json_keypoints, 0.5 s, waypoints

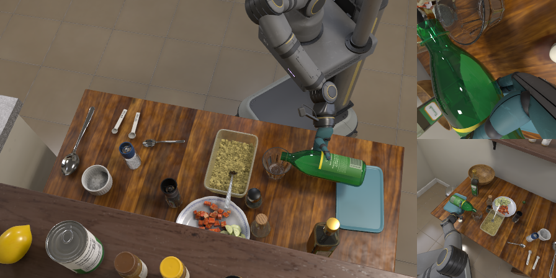R 324 471 123, 43 87 23, 22 14 -96, 69, tips 13 -3 105, 18 78 105, 3 79 105. Camera 798 796 1398, -17 -41 -90, -86 51 -7
{"arm": {"points": [272.4, 366.3, 95.5, 314.3, 464.8, 165.7, 334.3, 477.2, 79.5], "thumb": [13.0, -3.5, 104.9], "index": [17.8, 78.2, 105.4], "middle": [3.2, 78.6, 105.2]}}

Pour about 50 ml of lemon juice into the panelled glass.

{"arm": {"points": [270.2, 368.4, 96.1, 318.1, 463.5, 162.8, 330.0, 478.8, 90.5], "thumb": [14.3, 34.4, 103.8], "index": [16.9, 49.8, 102.6], "middle": [3.5, 62.2, 103.3]}}
